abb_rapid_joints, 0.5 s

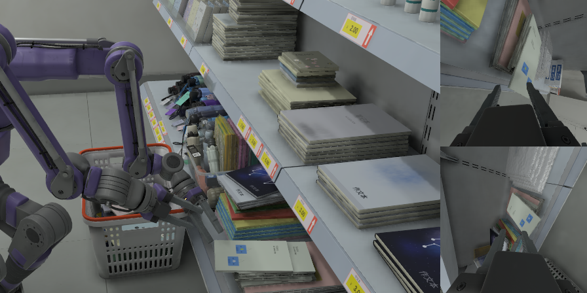R joints -29 55 144 39 34 33, 515 266 277, 43 71 -56, -29 -48 -83, 34. L joints 37 79 164 62 54 14, 475 439 114, 78 -22 -58, 57 -15 81, 57. Torso joints 18. Camera 1156 -722 1040, -45 78 -43, 86 51 3
T_ROB_R: MoveAbsJ [-28.9,55.0,143.6,38.5,34.1,32.5], vmax, fine, tool0;
T_ROB_R: g_MoveTo 34.5;
T_ROB_L: MoveAbsJ [37.0,79.2,164.4,62.2,53.9,13.7], vmax, fine, tool0;
T_ROB_L: g_MoveTo 57.0;
Set_torso [18.3];

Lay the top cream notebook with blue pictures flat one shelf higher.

T_ROB_L: MoveAbsJ [33.9,82.0,160.1,61.1,51.4,14.8], vmax, fine, tool0;
